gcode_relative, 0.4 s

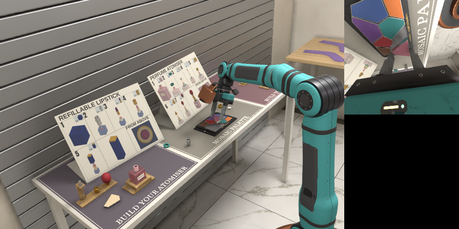R 569 -279 947, 12 43 -90, -97 26 -1, 42. Camera 41 966 1701, 47 -75 -47, -87 -48 -10

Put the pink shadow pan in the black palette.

G91 G1 X-0.9 Y-2.2 Z-16.0 A1.0 B0.1 C1.1 S34.5
